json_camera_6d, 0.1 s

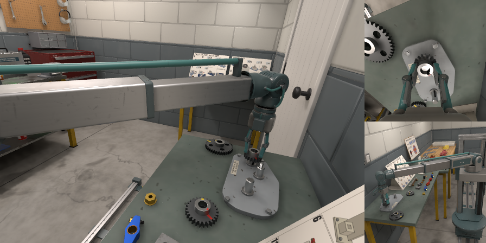R 246 98 646, -7 92 39, 83 27 -49, 35. Base. Camera 399, 7 -92 -39
{"arm": {"position": [0.246, 0.098, 0.646], "rotation": [0.555, -0.292, 0.779, 0.829, 0.268, -0.491], "gripper": 0.035}, "base": [0.000, 0.000, 0.000]}

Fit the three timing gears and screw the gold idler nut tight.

{"arm": {"position": [0.246, 0.103, 0.648], "rotation": [0.555, -0.292, 0.779, 0.829, 0.268, -0.491], "gripper": 0.024}, "base": [0.000, 0.000, 0.000]}
